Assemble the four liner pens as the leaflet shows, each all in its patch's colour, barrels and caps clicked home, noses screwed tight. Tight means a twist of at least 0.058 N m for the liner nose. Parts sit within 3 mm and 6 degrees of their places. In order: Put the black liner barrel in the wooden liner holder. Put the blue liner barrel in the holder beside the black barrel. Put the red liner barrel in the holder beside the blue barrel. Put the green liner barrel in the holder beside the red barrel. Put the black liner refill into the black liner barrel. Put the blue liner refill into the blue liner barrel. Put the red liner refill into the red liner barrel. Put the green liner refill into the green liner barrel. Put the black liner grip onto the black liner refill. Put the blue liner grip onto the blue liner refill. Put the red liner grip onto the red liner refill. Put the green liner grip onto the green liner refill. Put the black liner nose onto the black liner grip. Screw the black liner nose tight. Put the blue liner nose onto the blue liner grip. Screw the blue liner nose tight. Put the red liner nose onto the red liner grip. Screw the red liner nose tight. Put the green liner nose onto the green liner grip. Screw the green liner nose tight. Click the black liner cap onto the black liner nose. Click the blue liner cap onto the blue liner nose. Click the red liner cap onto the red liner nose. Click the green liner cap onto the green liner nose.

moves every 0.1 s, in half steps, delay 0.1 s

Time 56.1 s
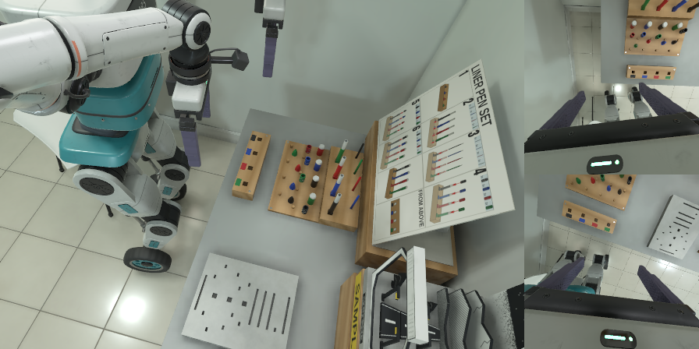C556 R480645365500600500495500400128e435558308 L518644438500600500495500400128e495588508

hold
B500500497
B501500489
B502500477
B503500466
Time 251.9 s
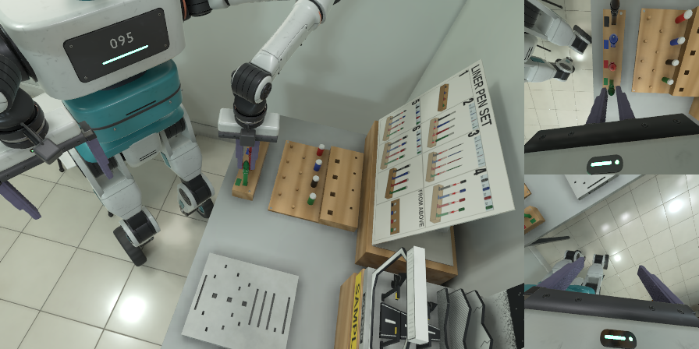C556 R424645328500600500425500434128e352558321 L506676371500600500600500506021e543589434

L500500500500392500500
L500500500501392498500e495484497
L500500500501392498500
L500500500500392500500
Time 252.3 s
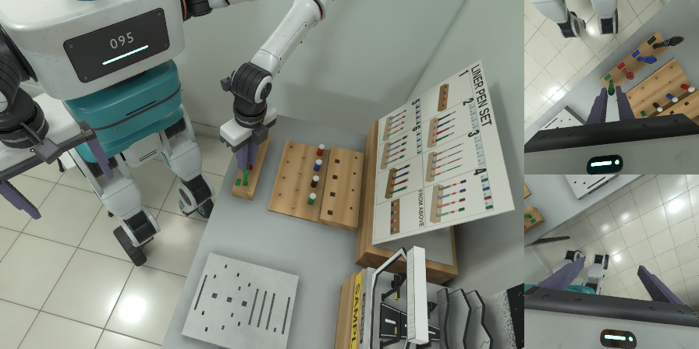C556 R425645328500600500425500434128e352559321 L506676371500600500563500578021e542587433

L500500500500392500500e496484500
L500500500500392500500
L500500500500392500500
L500500500500400500500
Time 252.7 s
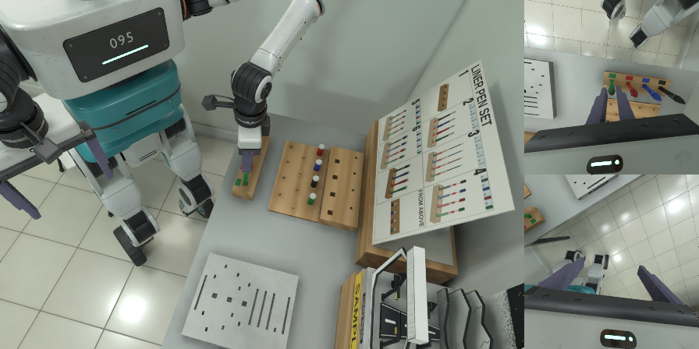C556 R424645328500600500425500434128e352558321 L506676371500600500484500599021e541584433

L500500500500438500500
hold
hold
L500500500500500500479
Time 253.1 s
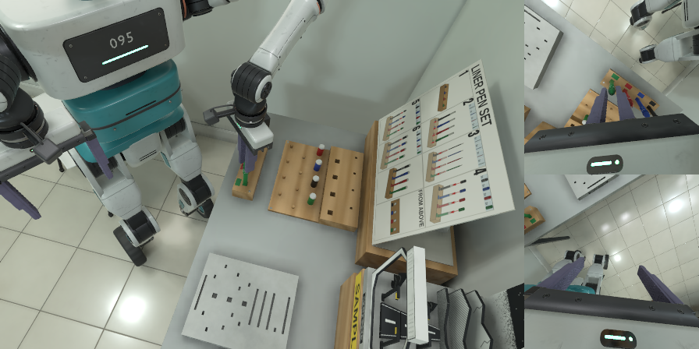C556 R424645328500600500425500434128e352558321 L506676371500600500449500586021e541582433

hold
hold
hold
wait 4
L500500500500548500500e499500497
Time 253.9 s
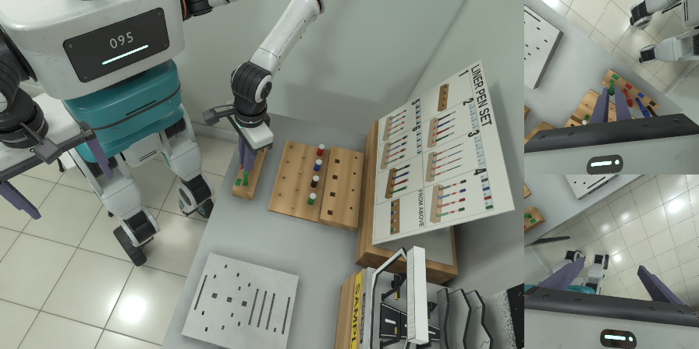C556 R424645328500600500425500434128e352558321 L506676371500600500449500586013e541582433

L500500500500594500500
L500500500500606500500
L500500500500606500500
L500500500500608500500
